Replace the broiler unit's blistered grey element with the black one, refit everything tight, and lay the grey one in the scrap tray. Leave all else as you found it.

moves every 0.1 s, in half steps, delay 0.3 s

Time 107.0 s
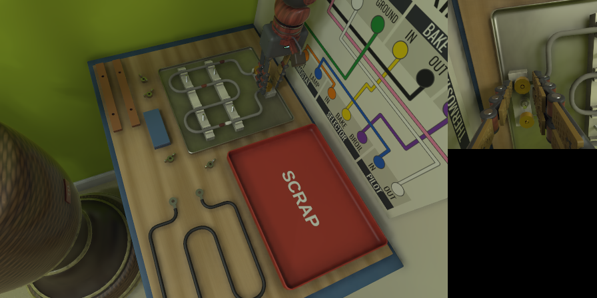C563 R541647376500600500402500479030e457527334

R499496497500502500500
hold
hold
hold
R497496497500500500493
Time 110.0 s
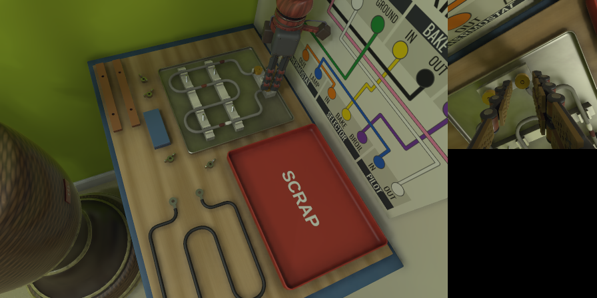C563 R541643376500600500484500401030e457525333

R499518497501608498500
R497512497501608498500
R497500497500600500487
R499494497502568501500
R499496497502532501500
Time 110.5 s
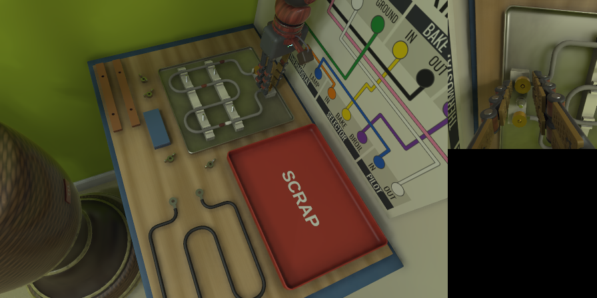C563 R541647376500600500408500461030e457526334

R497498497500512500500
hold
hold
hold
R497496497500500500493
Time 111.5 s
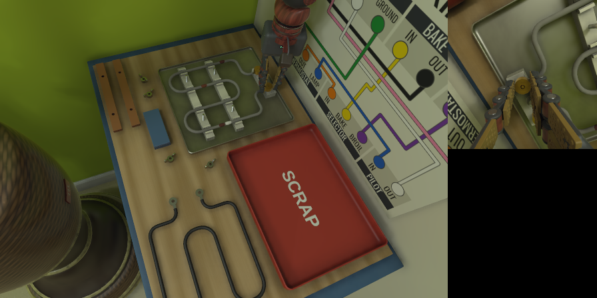C563 R541647376500600500400500503022e457527334

R497496497500392500500
R497496497500390500500
R497496497498390499500
R497496497498392499500
R497496497500398500500
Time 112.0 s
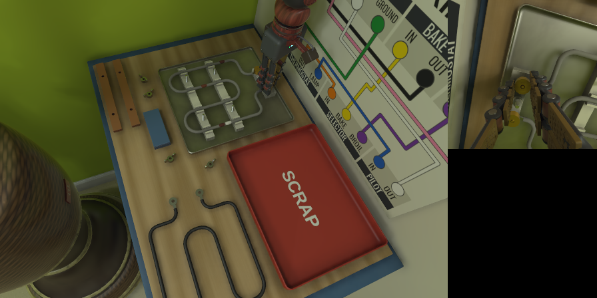C563 R541647376500600500430500429022e457527334

R497496497500430500500
R497496497500466500510
R497496497500488500508
hold
hold
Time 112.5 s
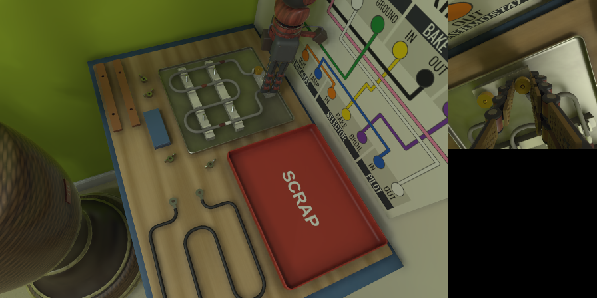C563 R541647376500600500503500400022e457526334

hold
hold
R501494498
R501480498
R499468497500508500500
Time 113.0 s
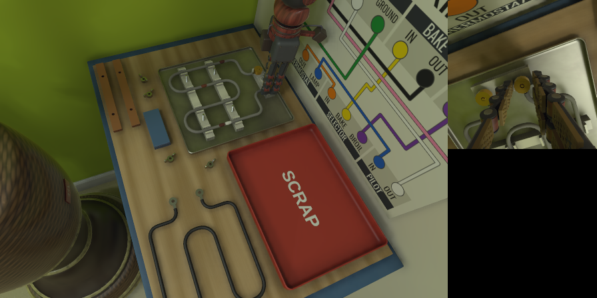C563 R541647375500600500506500400030e457526334

R499472497500544500500
R497488497500584500500
R499502497502604501500
R499510497502608501500
R499516497500608500500
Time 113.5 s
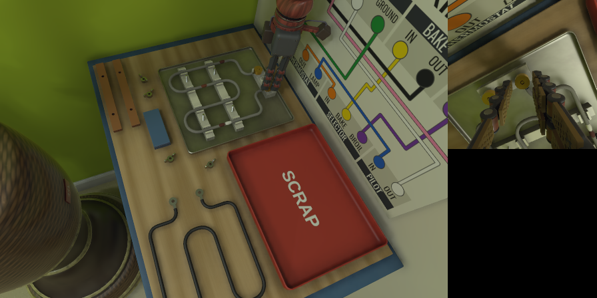C563 R541643376500600500484500401030e456524333

R499516497500606500500
R497510497500606500500
R497502497500600500487
R497498497501568498500
R499496497501534498500
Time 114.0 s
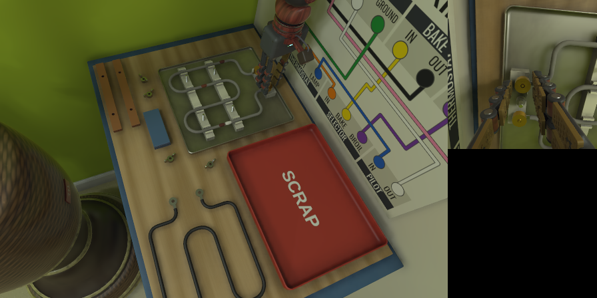C563 R541647376500600500408500460030e457526334

hold
hold
hold
hold
hold
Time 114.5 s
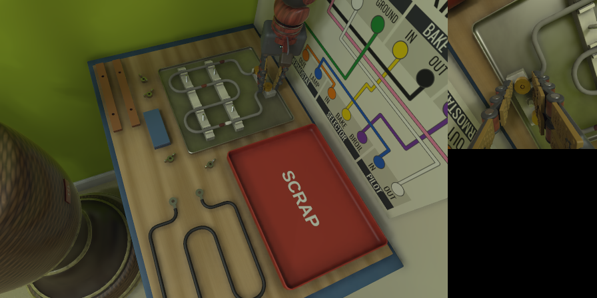C563 R541647376501600500400501503026e457527334

R497496497502500501493
R497496497502500501504
hold
hold
R497496497499456502500
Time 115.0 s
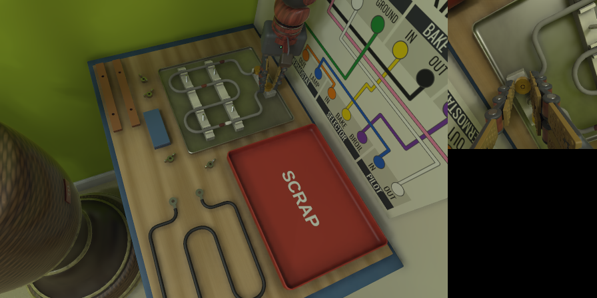C563 R541647376500600500400500502022e457526334

R497496497497412501500
R497496497498394499500
R497496497500392500500
R497496497500392500500
R497496497500394500500
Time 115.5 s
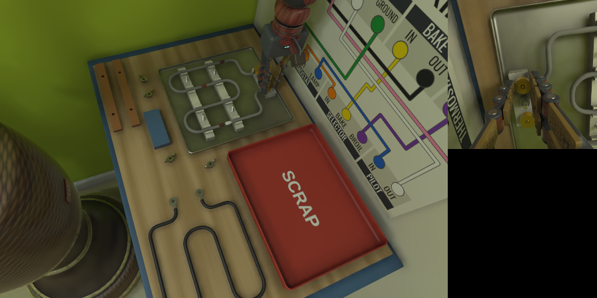C563 R541647376500600500408500462022e457527334

R497496497498394499500
R497496497498398499500
R497496497500430500500
R499496496499468502510
R499496496500490500508
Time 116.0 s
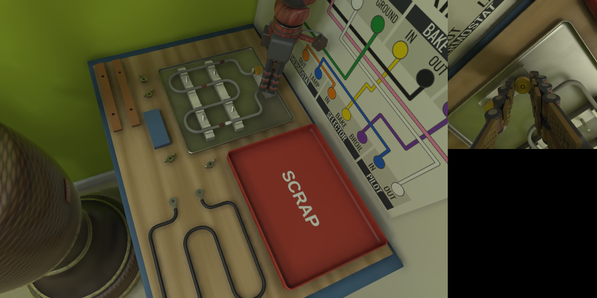C563 R541647376500600500482500402022e457526334

hold
R499496497500500500500
hold
R498496499
R497494497
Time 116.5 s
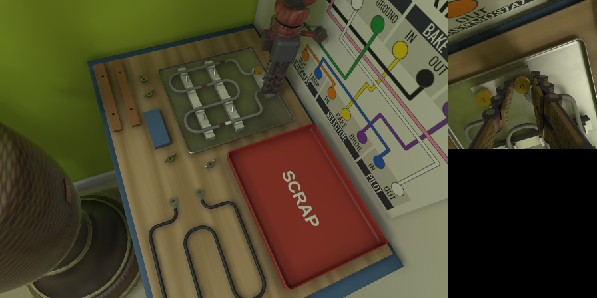C563 R541647375500600500506500400030e457526333

R497480497
R497468497500508500500
R499472497500544500500
R499488497500584500500
R499504497500604500500
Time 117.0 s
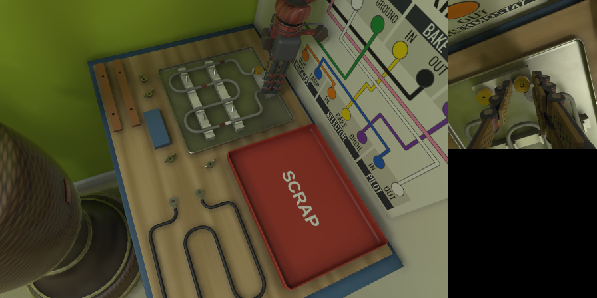C563 R541645375500600500506500400030e457526333

R499510497500606500500
R499514497502606501500
R499516497503608499500
R497510497501608498500
R496502499500600500487
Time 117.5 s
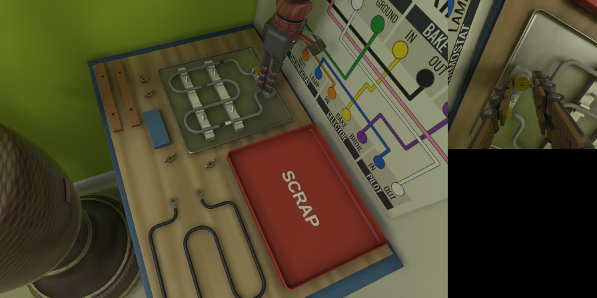C563 R541645376500600500431500427030e457525333

R498496499500568500500
R499496497500534500500
hold
hold
hold
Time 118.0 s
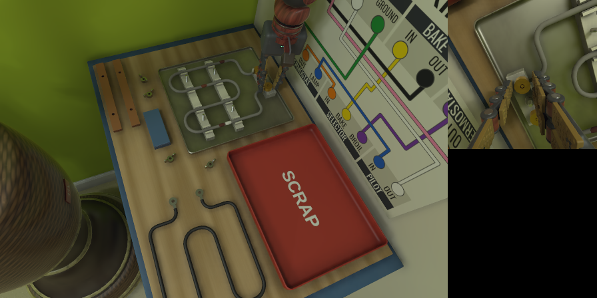C563 R541647376500600500400500500028e457527334

hold
R497496497500500500493
R497496497500500500504
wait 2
R497496497500456500500
R497496497500412500500
R497496497500394500500
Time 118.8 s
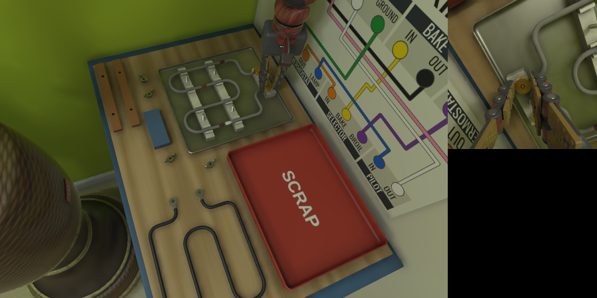C563 R541647376500600500400500502022e457527334

R497496497500392500500
R499496497500390500500
R499496496498390499500
R499496496498392499500
R499496496498400499500
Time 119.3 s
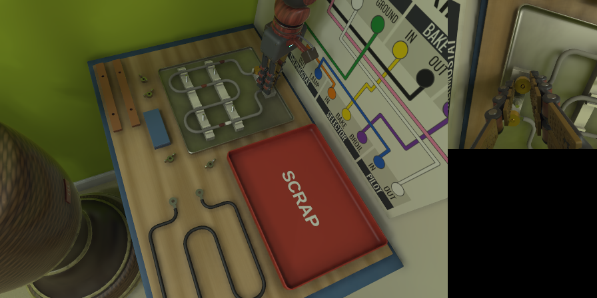C563 R541647376500600501437500422022e457526334

R499496496500432500500
R499496496500468500510
R499496496500488500508
hold
hold
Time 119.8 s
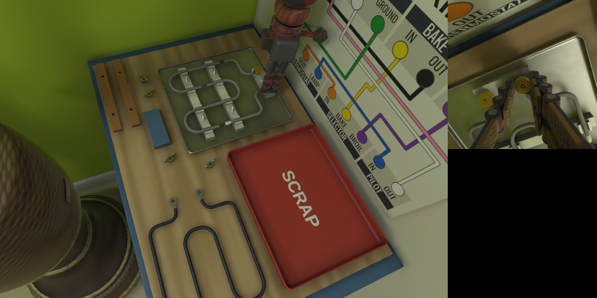C563 R541647376500600501503501400022e458527334

hold
hold
R498494499
R498480499
R498468499500508500500
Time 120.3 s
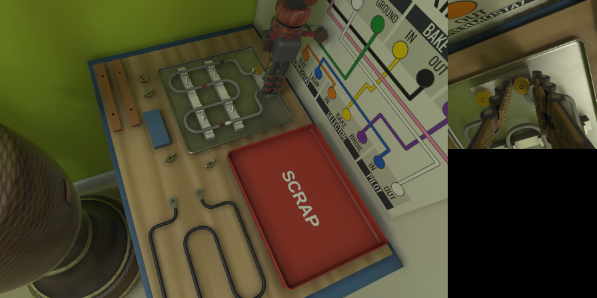C563 R541647375500600500506500400030e458527333

R497472497500546500500
R497490497500584500500
R499504497500602500500
R501510498500606500500
R499514497500608500500
